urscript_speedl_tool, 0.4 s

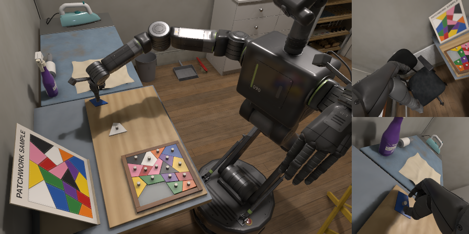R -344 768 896, 0 100 0, -45 0 89, 15, tips 15 25 125, 15 68 126, 6 43 74, -10 40 66, -21 39 59. L 291 423 312, 0 100 0, 80 0 60, 96, tips 15 12 123, 21 -106 124, 4 -106 125, -13 -107 122, -28 -104 102. Camera 819, 3 71 71, 100 -5 0

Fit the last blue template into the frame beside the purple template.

speedl(in_tool([0.002, -0.004, 0.001, 0.00, 0.00, 0.00]), a=5) # right
rq_move(214) # right
set_thumb([0.000, 0.000, 0.000]) # right
set_index([0.000, 0.000, 0.000]) # right
set_middle([0.000, 0.000, 0.000]) # right
set_ring([0.000, 0.000, 0.000]) # right
set_little([0.000, 0.000, 0.000]) # right
speedl(in_tool([0.000, -0.001, 0.000, 0.00, 0.00, 0.00]), a=5) # left
rq_move(0) # left
set_thumb([0.000, 0.000, 0.000]) # left
set_index([0.000, 0.000, 0.000]) # left
set_middle([0.000, 0.000, 0.000]) # left
set_ring([0.000, 0.000, 0.000]) # left
set_little([0.000, 0.000, 0.000]) # left
